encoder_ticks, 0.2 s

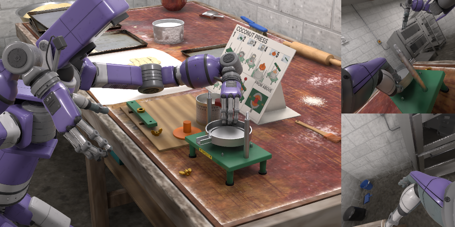R joints 113 127 -30 123 103 -87 113, 303 -458 1177, 72 32 -61, 12 -93 -34, 96, tips 15 -12 123, 21 106 124, 4 106 125, -13 107 122. L joints 101 34 -44 56 117 -90 -73, 600 143 920, -4 -43 -90, 3 90 -44, 0, tips 16 -37 124, 22 -52 126, 4 -52 125, -12 -57 122. Torso joints 315. Base. Camera 482 -1534 1678, -3 92 -40, 100 3 -3
3334,3490,1708,3452,3220,1053,3331,96,15,-12,123,21,106,124,4,106,125,-13,107,122,3196,2430,1547,2691,3381,1020,1223,0,16,-37,124,22,-52,126,4,-52,125,-12,-57,122,315,0,0,2048

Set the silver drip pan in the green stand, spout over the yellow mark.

3335,3490,1707,3453,3220,1053,3331,96,15,-12,123,21,106,124,4,106,125,-13,107,122,3191,2432,1549,2693,3382,1021,1221,0,17,-55,118,20,-38,120,4,-48,124,-12,-53,121,315,0,0,2048
